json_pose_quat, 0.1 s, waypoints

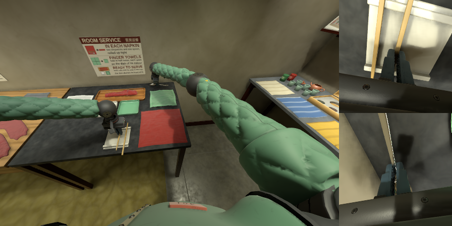R 1126 0 823, 34 -5 -94, -93 12 -34, 6. L 577 259 833, 0 0 -100, 1 100 0, 6. Base. Head -7 46. Camera 143 5 1432, 69 -9 -72, -12 -99 1
{"right": {"position": [1.126, 0.000, 0.823], "rotation": [0.112, -0.649, 0.741, -0.131], "gripper": 0.006}, "left": {"position": [0.577, 0.259, 0.833], "rotation": [0.001, 0.003, 1.000, -0.001], "gripper": 0.006}, "base": [0.000, 0.000, 0.000], "head": [-0.122, 0.800]}

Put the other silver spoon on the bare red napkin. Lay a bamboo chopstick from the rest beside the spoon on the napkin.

{"right": {"position": [1.110, 0.000, 0.843], "rotation": [0.116, -0.649, 0.741, -0.130]}, "left": {"position": [0.576, 0.259, 0.852], "rotation": [0.003, 0.004, 1.000, -0.001], "gripper": 0.004}, "head": [-0.123, 0.800]}
